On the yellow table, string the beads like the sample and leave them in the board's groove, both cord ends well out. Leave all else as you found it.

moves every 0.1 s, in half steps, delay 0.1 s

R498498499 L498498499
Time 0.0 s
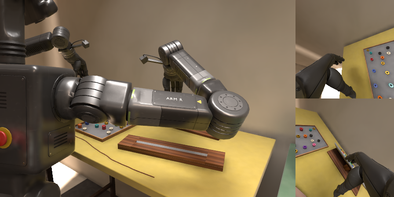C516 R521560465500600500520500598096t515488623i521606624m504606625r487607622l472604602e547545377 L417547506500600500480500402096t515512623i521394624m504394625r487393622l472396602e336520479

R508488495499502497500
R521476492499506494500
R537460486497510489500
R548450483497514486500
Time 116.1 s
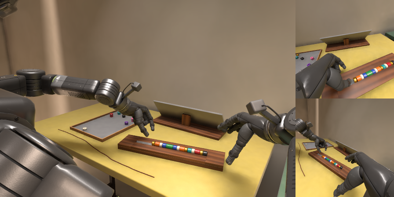C516 R552567382454581536511465593096t515488623i521606624m504606625r487607622l472604602e538573284 L499583442541590483457502410022t515479624i515428625m507456574r490460566l479461559e391537444

L450494613536518541500e497462498
L449496612537518542500e499468497
L448498614537518542500e507474497
L449498612539518543500e509480496
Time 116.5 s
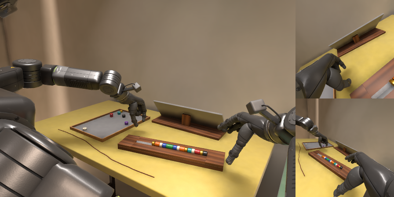C516 R552567382454581536511465593096t515488623i521606624m504606625r487607622l472604602e538573284 L489583465514599502446509417022t515479624i515428625m507456574r490460566l479461559e389529444

L450498610537518542500e509484496
L450500610537518542500
L449502612537518542500
L447502611539518543500
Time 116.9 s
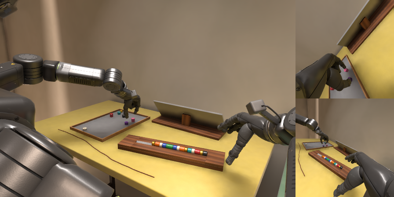C516 R552567382454581536511465593096t515488623i521606624m504606625r487607622l472604602e538573284 L478583488486595527433511427022t515479624i515428625m507456574r490460566l479461559e391525444

L447504611539518543500e518504497
L448508609537518542500e521508497
L451516601533518537500
L455528587529514533500
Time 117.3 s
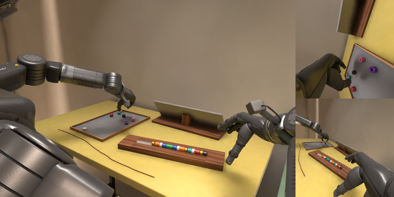C516 R552567382454581536511465593096t515488623i521606624m504606625r487607622l472604602e538573284 L468584511465578552422506438022t515479624i515428625m507456574r490460566l479461559e394526443

L468534562522510525500
L481532538514508516500
L489522517507504507500
L494512506
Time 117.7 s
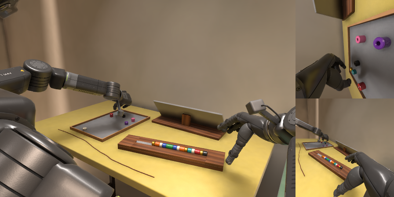C516 R552567382454581536511465593096t515488623i521606624m504606625r487607622l472604602e538573284 L461589526456561566416500445022t515479624i515428625m507456574r490460566l479461559e397532443

hold
hold
hold
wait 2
L498512499t500495500i500504500
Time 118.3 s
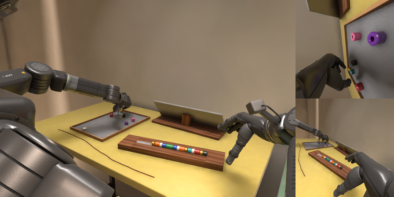C516 R552567382454581536511465593096t515488623i521606624m504606625r487607622l472604602e538573284 L460591526456560567416500445022t515479624i515428625m507456574r490460566l479461559e397533443

L498526499
L498530499t500495500i500504500
L498520499t500496500i500504500
L497508498t500496500
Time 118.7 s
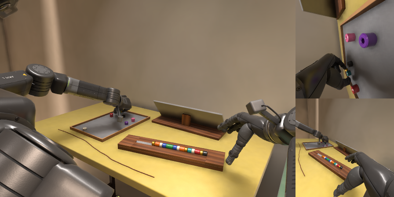C516 R552567382454581536511465593096t515488623i521606624m504606625r487607622l472604602e538573284 L460595526456560567416500445015t515474624i515431625m507456574r490460566l479461559e398536443

Lt500496500i500504500
Lt500496500i500504500
Lt500496500i500504500
Lt500496500i500504500
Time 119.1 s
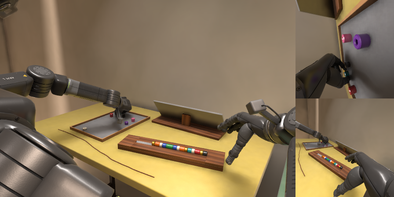C516 R552567382454581536511465593096t515488623i521606624m504606625r487607622l472604602e538573284 L460596526456560567416500445009t515470624i515435625m507456574r490460566l479461559e398537443

L497496501t500496500i500505500
L497482501t500499499i500502499
L499462497t500498499i500502499m500500498r500500499l500500499e500476500
L500440488496498495500m500500497r500500498l500500498
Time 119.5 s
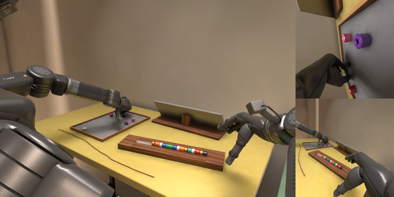C516 R552567382454581536511465593096t515488623i521606624m504606625r487607622l472604602e538573284 L460596526456560567416500445005t515467625i515438626m507456574r490460566l479461559e398536443

L507434474492496490500t501495499i501503499r500500497
L515446453484492480500m500500498
L526466432478490472500
L534482413470486465500e483478501
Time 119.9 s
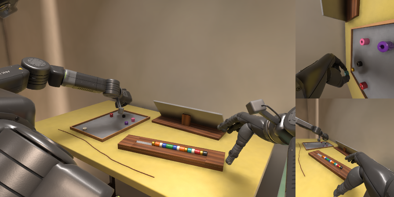C516 R552567382454581536511465593096t515488623i521606624m504606625r487607622l472604602e538573284 L462585521459566563418502443005t515467624i516438625m507456571r490460563l479461557e395529443

L537490400465484462500e483484501
L538490394463482458500e482490503
L538494394463482458500e483500504
L538496394463482458500e483506504
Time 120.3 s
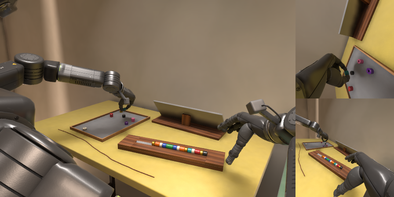C516 R552567382454581536511465593096t515488623i521606624m504606625r487607622l472604602e538573284 L470583502474587542426510434004t515466624i516438625m507456571r490460563l479461557e390525444

L538494394463484458500e483510504
L537498393463484458500e483512504
L537498393463482458500e483518504
L535498395463482458500e483522504
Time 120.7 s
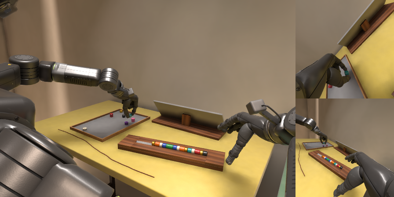C516 R552567382454581536511465593096t515488623i521606624m504606625r487607622l472604602e538573284 L479583480498599517437512423004t515466624i516438625m507456571r490460563l479461557e386526444

L537498396463482458500e491528504
L538502394463484458500e493532503
L538506391463484458500e496540502
L537514396464484459500e504548500
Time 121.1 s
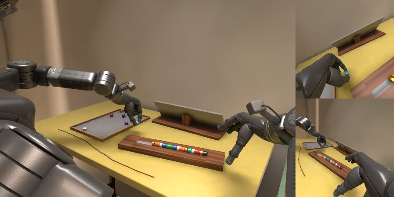C516 R552567382454581536511465593096t515488623i521606624m504606625r487607622l472604602e538573284 L488583458526596494450508414004t515466624i516438625m507456571r490460563l479461557e384531445

L536526405468484461500e511558497
L532534423474488470500e517556496
L525532445482492479500
L515522469490496489500
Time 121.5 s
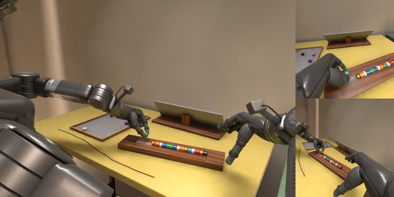C516 R552567382454581536511465593096t515488623i521606624m504606625r487607622l472604602e538573284 L497587439551583478460500408004t515466624i516438625m507456571r490460563l479461557e385542445

L506510487
L505504496
L508502495
L508502495
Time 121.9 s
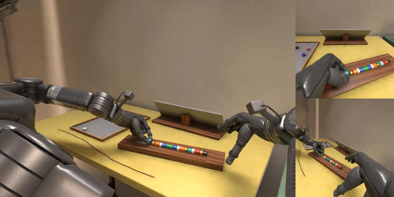C516 R552567382454581536511465593096t515488623i521606624m504606625r487607622l472604602e538573284 L500591434555580476462498408004t515466624i516438625m507456571r490460563l479461557e387546444

L504500498
hold
hold
hold
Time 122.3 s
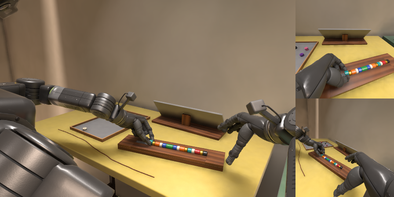C516 R552567382454581536511465593096t515488623i521606624m504606625r487607622l472604602e538573284 L501591434555580476462498408004t515466624i516438625m507456571r490460563l479461557e389546444

L498496499501500503500t500499500i500502500
L498496499503500507500t499500500i500501500
Lt500501500i500499500
Lt500502500i500498500
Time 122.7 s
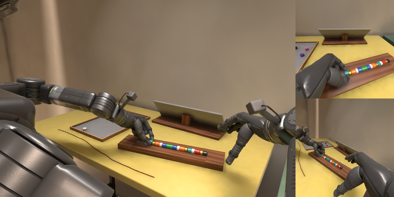C516 R552567382454581536511465593096t515488623i521606624m504606625r487607622l472604602e538573284 L501591434553581476462498408005t515467624i516437626m507456571r490460563l479461557e390546444

Li500497500
L498496499t500504500i500496500
L498488499t500510500i499492500m500500502r500500501l500500501
L497476501i499494500r500500502l500500502
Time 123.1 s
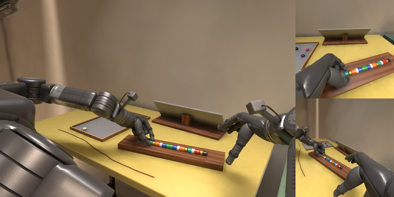C516 R552567382454581536511465593096t515488623i521606624m504606625r487607622l472604602e538573284 L501591434552582477462498408009t515470624i516434625m507456571r490460563l479461557e390545444

L490462505501498506500m500500502r500500502
L475458513501494513500i500499500m500500502r500500502
L455464523501490524500e493448503
L434480537501484536500e492446502
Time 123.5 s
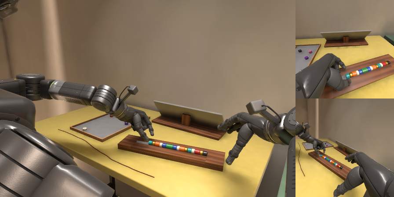C516 R552567382454581536511465593096t515488623i521606624m504606625r487607622l472604602e538573284 L499585435550584478464497407021t515478624i515428625m507456573r490460565l478461559e390541444

L418488548501480548500e493446500
L407494555502478553500e497454498
L400496558503478559500e499456497
L400498558503476559500e505464496
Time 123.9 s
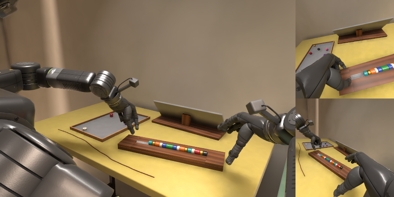C516 R552567382454581536511465593096t515488623i521606624m504606625r487607622l472604602e538573284 L484583444526595483478489403021t515478624i515428626m507456574r490460566l478461559e388531445

L401498560503476559500e512472496
L403498560503476559500e515476495
L401500560503476559500e518480495
L401500560503476559500e518484495
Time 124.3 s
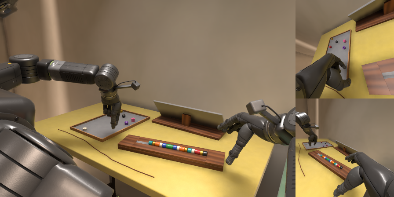C516 R552567382454581536511465593096t515488623i521606624m504606625r487607622l472604602e538573284 L463583456489598486499486401021t515478624i515428626m507456574r490460566l478461559e388525444

L401504560503476559500e522472491
L402510559504478557500e534468488
L408516556505480553500e532482490
L420524549505482545500
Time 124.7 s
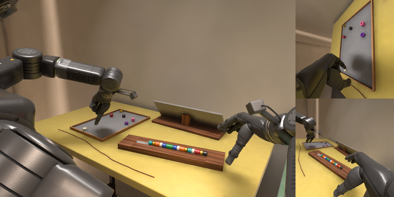C516 R552567382454581536511465593096t515488623i521606624m504606625r487607622l472604602e538573284 L442584467454587483520491402021t515478624i515428626m507456574r490460566l478461559e392519442

L442534537502486534500
L462534523501492522500
L480522509501496510500
L492510502
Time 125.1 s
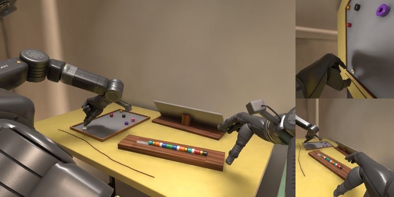C516 R552567382454581536511466593096t515488623i521606624m504606625r487607622l472604602e538573284 L429589475436574479531499405021t515478624i515428626m507456574r490460566l478461559e396523442

hold
hold
hold
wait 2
L498514499t500494500i500505500
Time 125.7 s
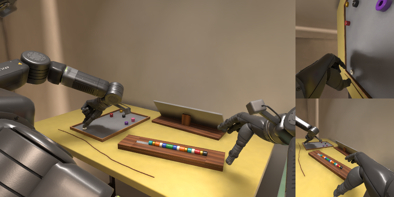C516 R552567382454581536511465593096t515488623i521606624m504606625r487607622l472604602e538573284 L428591475435573479531500405021t515478624i515428626m507456574r490460566l478461559e397524442

L498528499
L498532499t500495500i500505500
L497522501t500495500i500506500
L497510501t500496500
